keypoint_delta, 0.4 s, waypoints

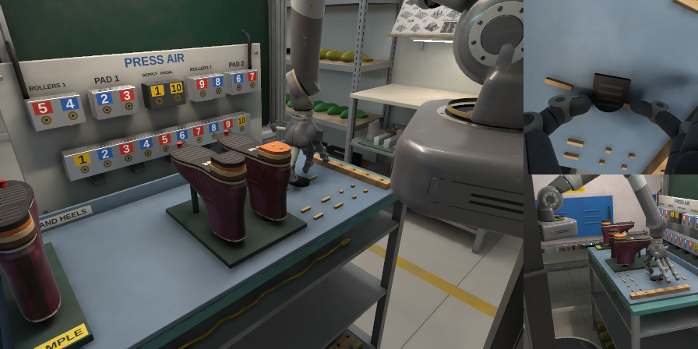R 110 438 931, 0 100 0, 55 0 84, 52, tips 0 -39 161, 30 125 157, 0 37 164, -30 125 157. Base. Camera 479, -1 42 91, 100 2 0

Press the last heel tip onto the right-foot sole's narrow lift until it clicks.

R500518499499500497503500504t500500500i500500500m500500500r500500501 B500500500
